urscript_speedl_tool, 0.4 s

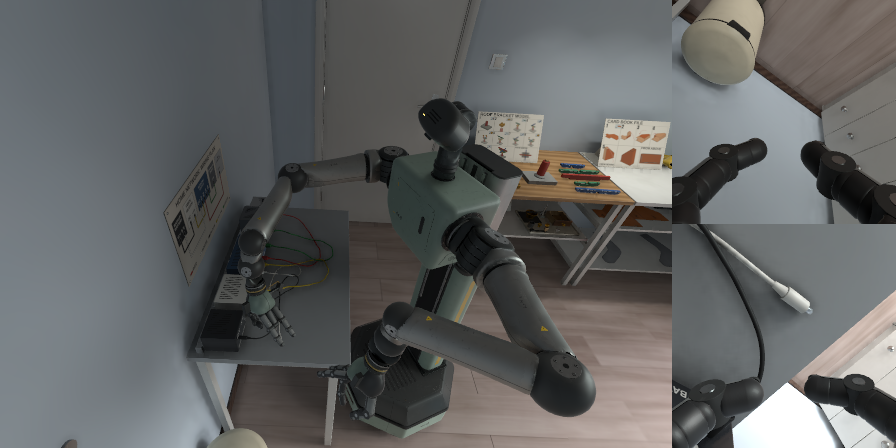R -180 948 623, 14 95 -29, 78 -29 -56, 23, tips 0 -21 129, 23 102 129, 0 20 131, -23 100 131. L 75 878 366, -35 90 -26, 61 1 -79, 22, tips 0 20 145, 23 -102 129, 0 -19 146, -23 -102 129. Base. Camera 1016, 3 63 78, 100 -5 0

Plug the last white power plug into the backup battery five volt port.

speedl(in_tool([0.026, 0.024, 0.010, 0.05, 0.22, -0.69]), a=5) # right
rq_move(208) # right
set_thumb([0.000, 0.000, 0.000]) # right
set_index([0.000, 0.000, 0.000]) # right
set_middle([0.000, 0.000, 0.000]) # right
set_ring([0.000, 0.000, 0.000]) # right
speedl(in_tool([0.000, 0.000, 0.000, 0.00, 0.00, 0.00]), a=5) # left
rq_move(210) # left
set_thumb([0.000, 0.000, 0.000]) # left
set_index([0.000, 0.000, 0.000]) # left
set_middle([0.000, 0.000, 0.000]) # left
set_ring([0.000, 0.000, 0.000]) # left
set_base([0.000, 0.000, 0.000])
